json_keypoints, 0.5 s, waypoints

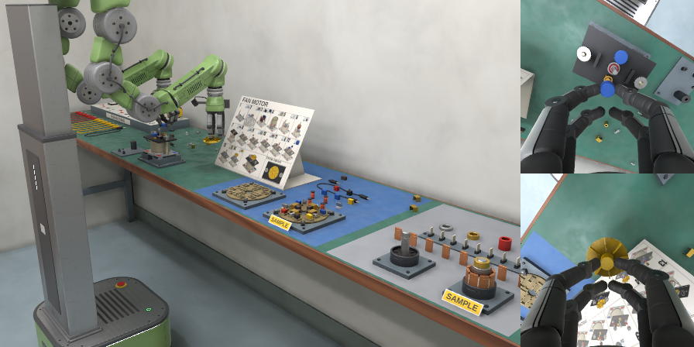R 439 -218 152, 0 1 -100, 67 74 0, 16, tips 19 -15 146, 18 16 146, -18 9 144, -18 -8 144. L 393 80 157, 1 0 -100, -43 90 0, 16, tips 19 16 146, 18 -16 145, -18 -10 144, -18 10 144. Base. Camera -681 -1910 641, 59 75 -30, 78 -62 -2
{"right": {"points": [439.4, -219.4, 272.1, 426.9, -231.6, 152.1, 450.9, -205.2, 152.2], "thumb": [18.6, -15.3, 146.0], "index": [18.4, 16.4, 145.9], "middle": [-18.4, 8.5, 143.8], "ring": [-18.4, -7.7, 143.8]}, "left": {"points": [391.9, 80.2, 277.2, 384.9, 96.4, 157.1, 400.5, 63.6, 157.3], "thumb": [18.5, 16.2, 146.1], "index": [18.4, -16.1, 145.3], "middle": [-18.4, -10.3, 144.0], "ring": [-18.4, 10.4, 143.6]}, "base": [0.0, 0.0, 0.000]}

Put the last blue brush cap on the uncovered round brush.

{"right": {"points": [440.1, -219.4, 271.9, 432.4, -226.4, 151.8, 446.7, -210.6, 151.9], "thumb": [18.6, -10.4, 144.1], "index": [18.4, 9.3, 143.5], "middle": [-18.4, 8.4, 143.8], "ring": [-18.4, -7.9, 143.6]}, "left": {"points": [391.6, 80.6, 261.6, 387.5, 90.3, 141.6, 396.8, 70.6, 141.6], "thumb": [18.5, 12.2, 144.6], "index": [18.4, -10.2, 143.3], "middle": [-18.4, -10.5, 144.1], "ring": [-18.4, 10.3, 143.6]}, "base": [0.0, -0.2, 0.000]}
